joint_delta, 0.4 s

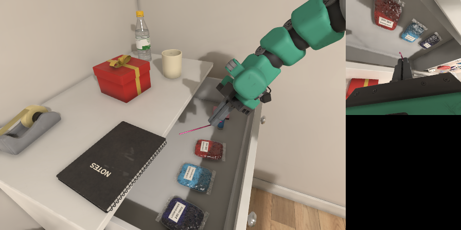R joints 21 15 23 18 6 20 -106, 573 -321 187, 46 38 -81, -71 70 -7, 2. Torso joints 341. Camera 504 104 536, 33 -71 -62, -91 -41 -2

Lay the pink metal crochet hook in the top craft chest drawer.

R415538533477566489419498
